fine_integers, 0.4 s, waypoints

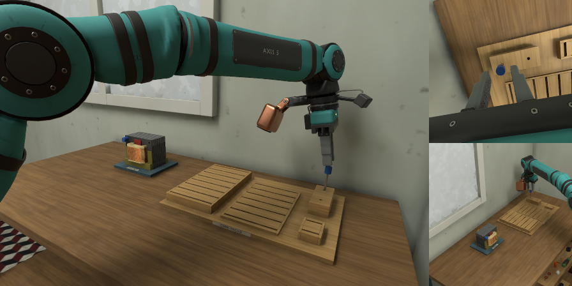R 609 -724 125, -8 -18 -98, -92 40 0, 32. Camera -12 -509 324, 96 10 -27, 11 -99 1
60949,-72363,12506,16252,-24842,1581,3245

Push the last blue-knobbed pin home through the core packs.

60869,-72453,10414,16345,-24985,1418,3245
